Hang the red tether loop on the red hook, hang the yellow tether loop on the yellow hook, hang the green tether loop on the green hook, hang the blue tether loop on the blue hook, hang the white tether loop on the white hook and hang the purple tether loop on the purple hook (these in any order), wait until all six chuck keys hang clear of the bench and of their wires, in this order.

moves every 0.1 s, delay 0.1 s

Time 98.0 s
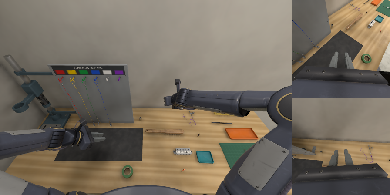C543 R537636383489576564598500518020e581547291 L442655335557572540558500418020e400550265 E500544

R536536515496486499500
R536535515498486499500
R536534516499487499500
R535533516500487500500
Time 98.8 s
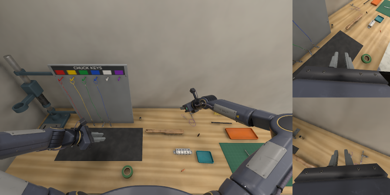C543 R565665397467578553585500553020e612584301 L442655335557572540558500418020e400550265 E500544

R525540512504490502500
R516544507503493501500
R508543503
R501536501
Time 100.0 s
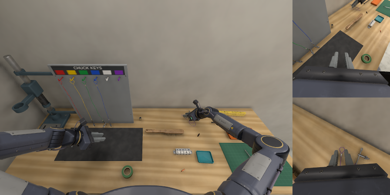C543 R575692402458575551578500563020e619619302 L442655335557572540558500418020e400549265 E500544

R499499500
hold
hold
hold
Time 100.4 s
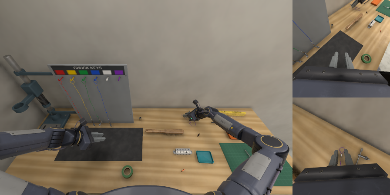C543 R574692402458575551578500563020e619619302 L442655335557572540558500418020e400550265 E500544

hold
hold
R500500499
R500502498
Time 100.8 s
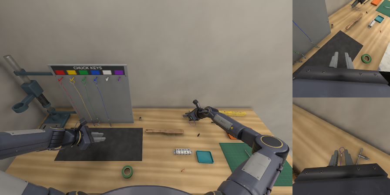C543 R574692402458575551578500563020e619619302 L442655335557572540558500418020e400550265 E500544

R500504498
R499505498
R499505498
R500506498
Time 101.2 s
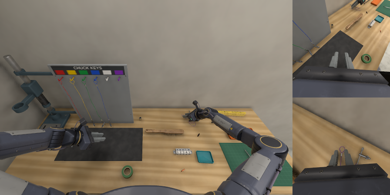C543 R574694402458575551578500563020e619620302 L442655335557572540558500418020e400550265 E500544

R500506499
R500505499
R500505499
R500499499
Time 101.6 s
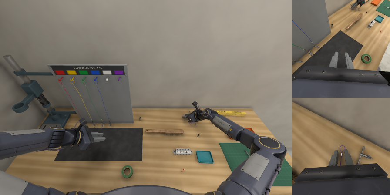C543 R574696402458575552578500563020e619622302 L442655335557572540558500418020e400550265 E500544

hold
hold
hold
hold
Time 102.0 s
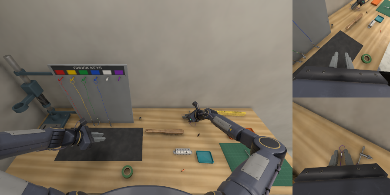C543 R574696402458575551578500563020e619621302 L442655335557572540558500418020e400550265 E500544

hold
R500499499500500500480
hold
hold
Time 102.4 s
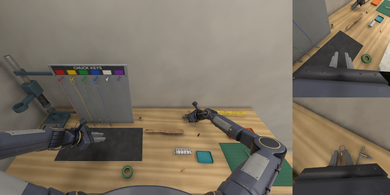C543 R574696402458575551578500563020e619621302 L442655335557572540558500418020e400550265 E500544

hold
hold
hold
hold
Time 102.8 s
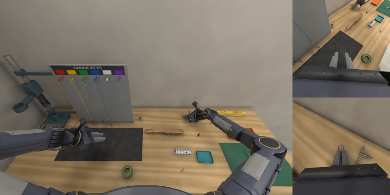C543 R574696402458575551578500563005e619621302 L442655335557572540558500418020e400549265 E500544

hold
hold
hold
hold
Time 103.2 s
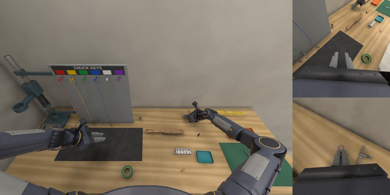C543 R574696402458575551578500563005e619621302 L442655335557572540558500418020e400550265 E500544

R500492499
R500484500
R502472502
R504463504500501500500
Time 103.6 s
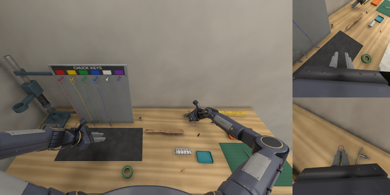C543 R575692402458575551578500563005e619619302 L442655335557572540558500418020e400550265 E500544

R508453507
R510448510500502500500
R512445512500503500500
R512445512500503500500
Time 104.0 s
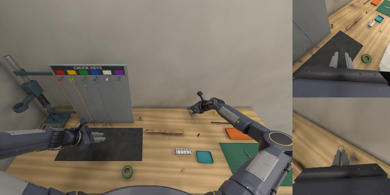C543 R578672406460575552579500561005e619609301 L442655335557572540558500418020e400550265 E500544

R513443511500503500500
R511441510500503500500
R508442507500503500500
R506443505500504500500
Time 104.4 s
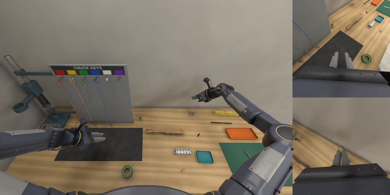C543 R583649410462575554582500557005e617599301 L442655335557572540558500418020e400550265 E500544

R504442503500504500500
R501444500500503500500
R498444498501503500500e488471498
R496447497501503500500
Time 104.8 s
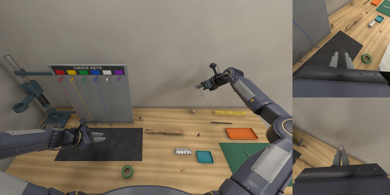C543 R584626412465575555585500553005e613588301 L442655335557572540558500418020e400549265 E500544

R492450495500503500500
R489453493500503500500
R486455491500504500500
R483459489500504500500
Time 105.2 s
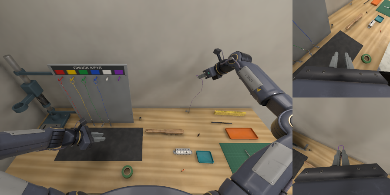C544 R581606410467575557587500549005e608577299 L442655335557572540558500418020e400549265 E500544

R479465487500503500500
R476468485500503500500
R473474483500503500500
R470479482500503500500
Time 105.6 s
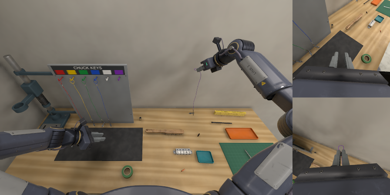C543 R572592405470575559589500545005e604567296 L442655335557572540558500418020e400549265 E500544

R466484480500503500500
R463488477500503500500
R461492476500503500500
R458496475500503500500
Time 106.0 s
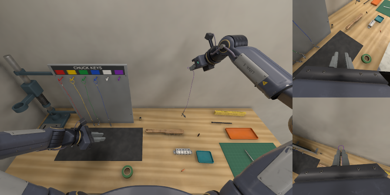C543 R558586396473575560591500541005e601559290 L442655335557572540558500418020e400549265 E500544

R457498474500503500500
R457499473500503500500
R457499473500503500500
R457500474500503500500
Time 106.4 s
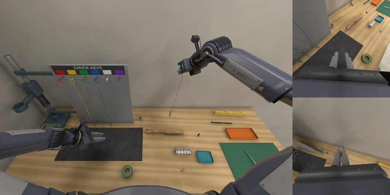C543 R541585386476575561593500536005e595551283 L442655335557572540558500418020e400549265 E500544

R457499474500503500500
R457499475500504501500
R457499476500503501500
R458499478500503500500
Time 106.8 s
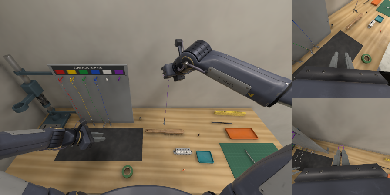C543 R523585376479575563595500531005e589546281 L442655335557572540558500418020e401549265 E500544

R457499481500503500500
R456500483
R455499486501502500500
R456499488502501501500
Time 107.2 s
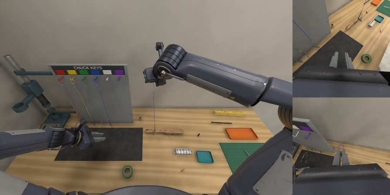C543 R505586369481575563596500528005e581545286 L442655335557572540558500418020e401549265 E500544

R457499490503501501500
R459499492504500501500
R462498493506500502500
R466499495508500502500
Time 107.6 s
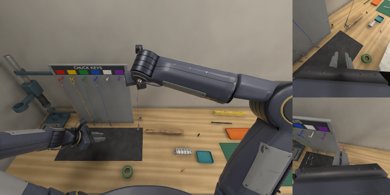C543 R487585365482572567596500527005e571545293 L442655335557572540558500418020e401549265 E500544

R470500496510500503500
R473501497511500503500
R476501498512499504500
R480503499512499504500
